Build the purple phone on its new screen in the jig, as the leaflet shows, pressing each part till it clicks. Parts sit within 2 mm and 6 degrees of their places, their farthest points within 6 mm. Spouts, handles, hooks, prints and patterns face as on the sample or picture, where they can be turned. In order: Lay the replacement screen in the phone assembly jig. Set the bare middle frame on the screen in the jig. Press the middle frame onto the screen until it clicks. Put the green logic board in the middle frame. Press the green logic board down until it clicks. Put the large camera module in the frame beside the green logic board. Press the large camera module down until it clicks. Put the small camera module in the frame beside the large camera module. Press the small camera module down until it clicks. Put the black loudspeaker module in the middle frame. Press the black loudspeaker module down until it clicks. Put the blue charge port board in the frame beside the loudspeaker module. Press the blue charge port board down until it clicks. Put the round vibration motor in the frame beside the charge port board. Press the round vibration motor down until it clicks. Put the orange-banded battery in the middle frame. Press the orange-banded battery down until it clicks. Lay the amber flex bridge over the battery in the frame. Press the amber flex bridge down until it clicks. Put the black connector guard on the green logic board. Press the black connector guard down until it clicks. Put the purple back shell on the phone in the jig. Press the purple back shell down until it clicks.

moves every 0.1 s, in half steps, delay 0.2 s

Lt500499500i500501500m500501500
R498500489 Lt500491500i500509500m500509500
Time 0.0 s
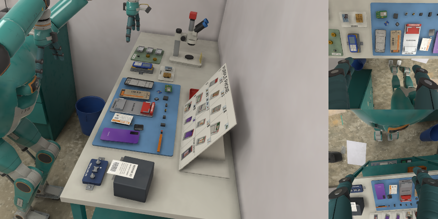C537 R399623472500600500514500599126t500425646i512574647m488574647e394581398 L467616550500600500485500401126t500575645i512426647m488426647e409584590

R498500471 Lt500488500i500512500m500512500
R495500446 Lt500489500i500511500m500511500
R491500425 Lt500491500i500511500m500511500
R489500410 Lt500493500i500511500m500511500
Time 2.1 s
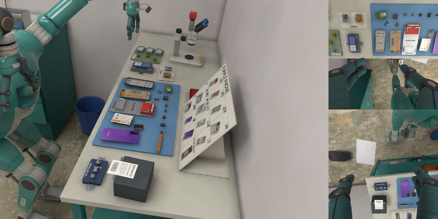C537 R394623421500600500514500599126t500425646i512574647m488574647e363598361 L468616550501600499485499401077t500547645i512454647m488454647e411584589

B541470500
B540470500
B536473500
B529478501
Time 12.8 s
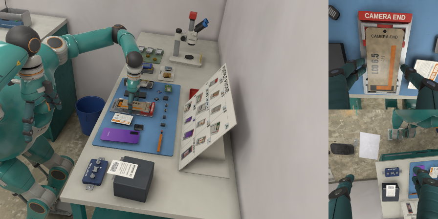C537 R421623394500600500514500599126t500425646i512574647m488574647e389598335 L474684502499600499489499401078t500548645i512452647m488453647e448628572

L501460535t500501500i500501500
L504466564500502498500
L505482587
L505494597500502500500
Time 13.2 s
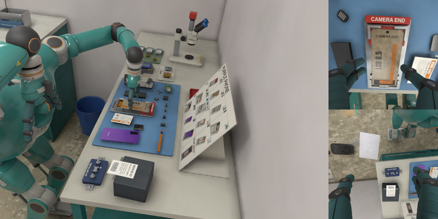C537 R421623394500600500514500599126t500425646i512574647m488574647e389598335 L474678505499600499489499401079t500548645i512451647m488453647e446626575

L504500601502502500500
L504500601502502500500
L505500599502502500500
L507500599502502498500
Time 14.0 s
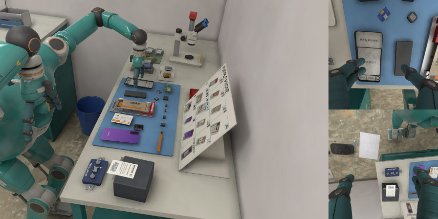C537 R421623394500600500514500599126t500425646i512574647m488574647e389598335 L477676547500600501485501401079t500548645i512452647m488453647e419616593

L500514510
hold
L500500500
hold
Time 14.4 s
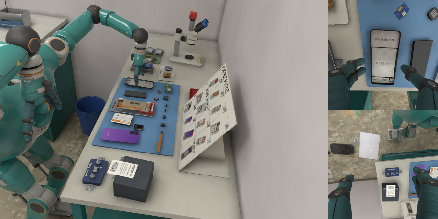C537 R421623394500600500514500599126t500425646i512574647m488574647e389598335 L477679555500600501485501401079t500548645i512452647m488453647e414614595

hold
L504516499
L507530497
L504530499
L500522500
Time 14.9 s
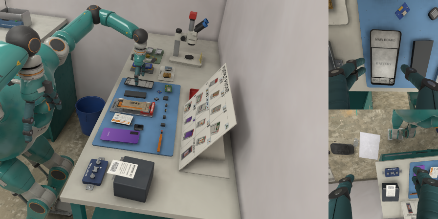C537 R421623394500600500514500599126t500425646i512574647m488574647e389598335 L478680555500600501485501401079t500548645i512452647m488453647e415614595

L500512500
hold
hold
hold
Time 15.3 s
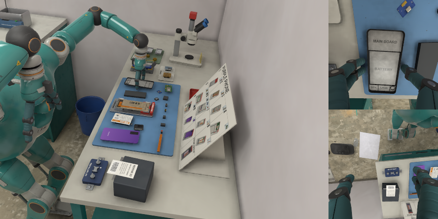C537 R421623394500600500514500599126t500425646i512574647m488574647e389598335 L478685555500600501485501401079t500548645i512452647m488453647e416616595

Lt500495500i500505500m500505500
hold
Li500505500
Li500505500m500505500
Li500502500m500502500
Lt500495500i500504500m500504500
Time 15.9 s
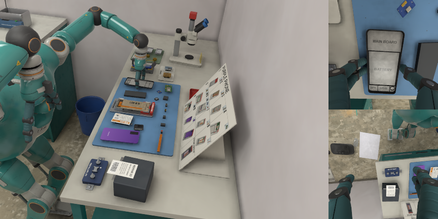C537 R421623394500600500514500599126t500425646i512574647m488574647e389598335 L478685555500600501485501401071t500544645i512456647m488457647e416616595

Lt500494500
Lt500493500i500504500m500504500
Li500504500m500505500
Li500505500
hold
Lt500494499
L500498500
L500486498
L500470498
L500462482
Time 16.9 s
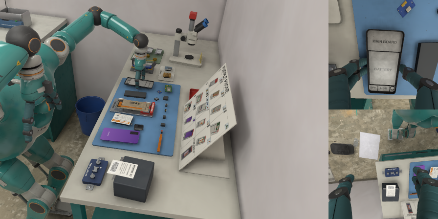C537 R421623394500600500514500599126t500425646i512574647m488574647e389598335 L478685555500600501485501401068t500543645i512458647m488458647e416616595

L497462453500498500500e520500492
L497472424e540506484
L496488407500498500500
L496498399500496500500
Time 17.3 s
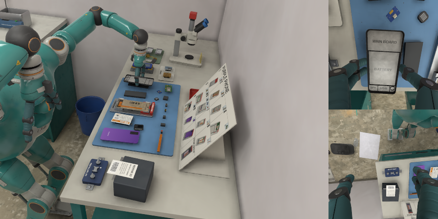C537 R421623394500600500514500599126t500425646i512574647m488574647e389598335 L478677548500600501486501401068t500543645i512458647m488458647e418615594

L494500397
L494500397500498500500
L496500399500498500500
L495502401e569514442
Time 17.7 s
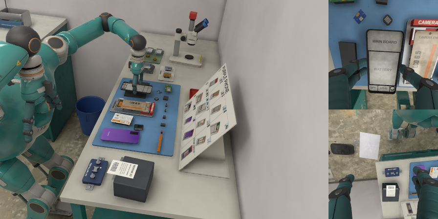C537 R421623394500600500514500599126t500425646i512574647m488574647e388598335 L476676526500600501487501401068t500543645i512458647m488458647e431620587

L496504409498498500500
L496510430
L498518459500498502500
L500518482
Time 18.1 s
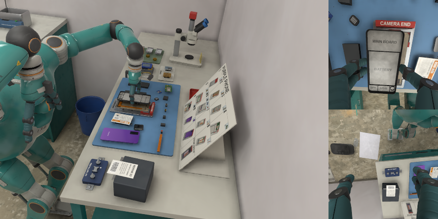C537 R421623394500600500514500599126t500425646i512574647m488574647e389598335 L475677505500600501489501401068t500543645i512458647m488458647e445624575

L499510496
hold
hold
L500500500
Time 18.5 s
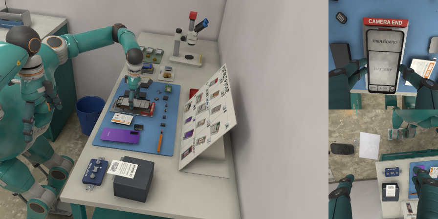C537 R421623394500600500514500599126t500425646i512574647m488574647e389598335 L475680502499600501490501401068t500543645i512458647m488458647e449626571

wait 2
L500502500500500498500
L500506498
L500508500
L500508500
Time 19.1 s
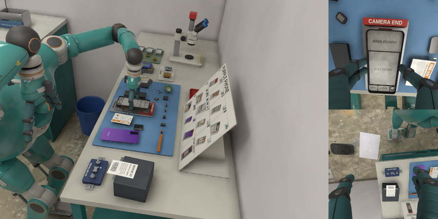C537 R421623394500600500514500599126t500425646i512574647m488574647e389598335 L475680502500600501490501401068t500543645i512458647m488458647e449627571

L500508500
L500506500
L500504500
L500502500
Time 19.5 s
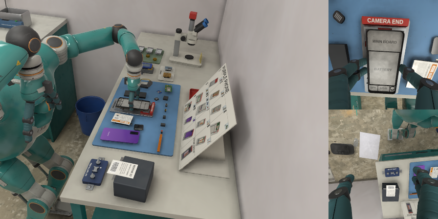C537 R421623394500600500514500599126t500425646i512574647m488574647e389598335 L475682502500600501490501401068t500543645i512458647m488458647e449627571

hold
hold
L500500500
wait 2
Lt500497500i500502500m500503500
Lt500499500i500500501m500500501
Lt500502500i500498500m500498500
Lt500503500i500497500m500497500
Lt500504500i500496500m500496500
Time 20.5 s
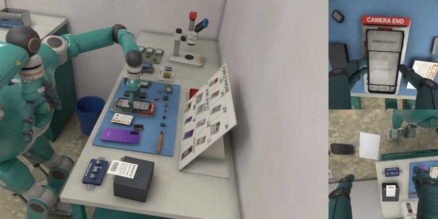C537 R421623394500600500514500599126t500425646i512574647m488574647e389598335 L475682502500600501490501401069t500543645i512457647m488457647e449628571

Lt500504500i500497500m500497500
hold
Lm500499499
hold
hold
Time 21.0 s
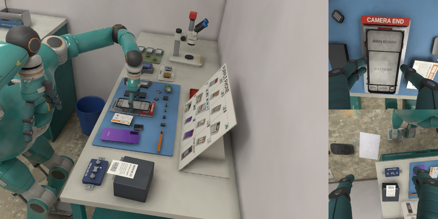C537 R421623394500600500514500599126t500425646i512574647m488574647e389598335 L475682502500600501490501401077t500548645i512454647m488454647e449628571

L500486500
L500474498
L499476485
L498486471
L497494463
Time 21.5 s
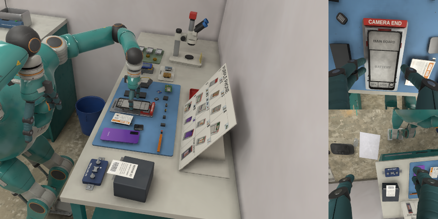C537 R421623394500600500514500599126t500425646i512574647m488574647e389598335 L475679501500600501490501401078t500548645i512454647m488453646e449627571

L496498460498500500500
L495504464
L498506469
L500510482
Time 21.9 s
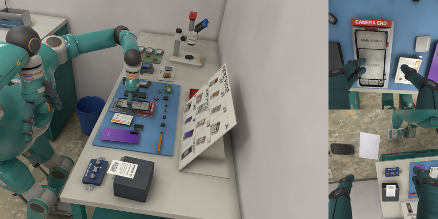C537 R421623394500600500514500599126t500425646i512574647m488574647e389598335 L474678493500600500490500401078t500548645i512454647m488453646e453627565

L499512494
L498514502
L500516502
L500516500
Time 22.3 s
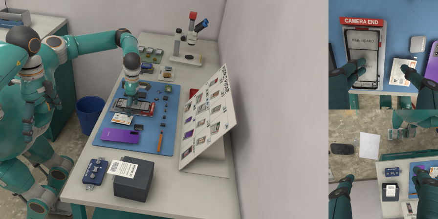C537 R421623394500600500514500599126t500425646i512574647m488574647e389598335 L474680490500600500490500401078t500548645i512454647m488453646e455629562

L500520500i500499500
L500526500
L500532502
L500536502m500501501
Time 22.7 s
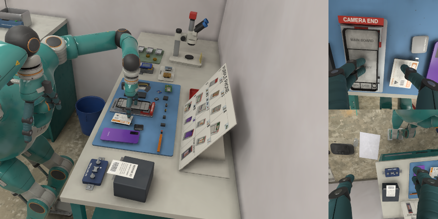C537 R421623394500600500514500599126t500425646i512574647m488574647e389598335 L474681490502600501490501401079t500548645i512453646m488452646e456629562

L502538502i500501501
L502538502m500502502
Li500502502m500502503
Lm500503503
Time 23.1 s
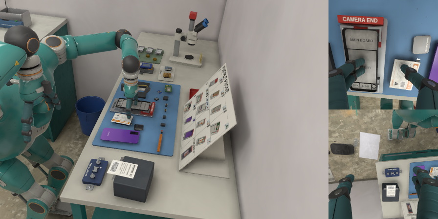C537 R421623394500600500514499599126t500425646i512574647m488574647e388598335 L474682490502600504490504401079t500548645i512452645m488452645e456630560

L501534504i500502503
L501522504m500503504
L501506504i500502503
L502490502i500502502m500503503
L500474502
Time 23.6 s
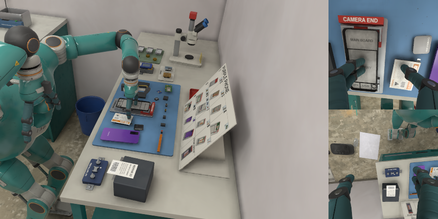C537 R421623394500600500514499599126t500425646i512574647m488574647e389598335 L474682490502600505490505401079t500548645i512452646m488452646e457630560

L500468500i500500499m500501499
L500474500m500499498e495480507
L500486500
Li500499499
